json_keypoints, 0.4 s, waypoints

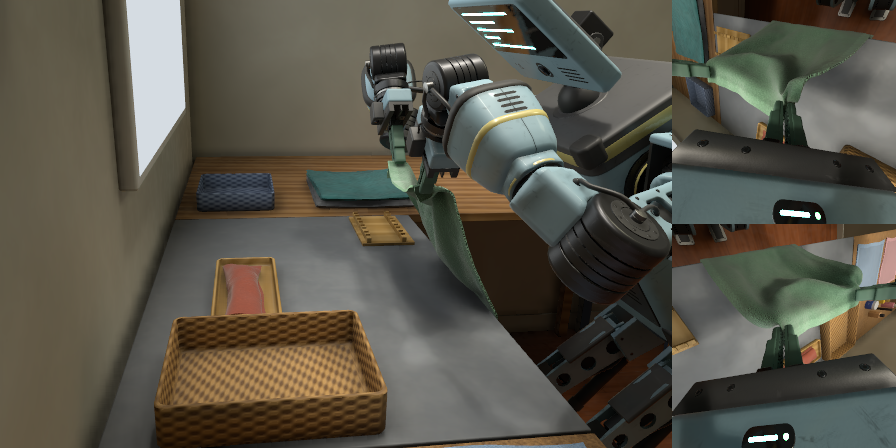R 452 -90 227, -2 55 -83, 0 83 55, 4. L 453 95 225, -2 -55 -83, 1 83 -55, 5. Base. Camera 745 1046 472, -14 -94 -31, -99 14 2
{"right": {"points": [454.3, -156.5, 326.5, 452.5, -100.1, 219.9, 452.4, -79.8, 233.4]}, "left": {"points": [454.6, 161.9, 324.6, 452.6, 105.6, 217.9, 452.4, 85.2, 231.5]}, "base": [0.0, 0.0, 0.000]}

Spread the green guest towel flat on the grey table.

{"right": {"points": [530.7, -126.2, 285.1, 534.5, -99.4, 167.5, 534.5, -75.1, 175.8]}, "left": {"points": [531.4, 131.7, 283.4, 534.7, 103.1, 166.5, 534.7, 84.1, 172.9]}, "base": [0.0, -0.1, 0.000]}
